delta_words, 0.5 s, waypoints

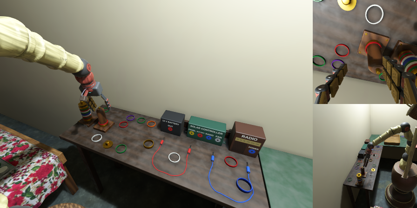R -327 447 687, 1 95 32, -100 0 6, 76. Camera 630, -1 53 85, 100 1 0

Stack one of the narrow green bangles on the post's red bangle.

R right 107 down 90 near 135 tipnear 1 cw 10
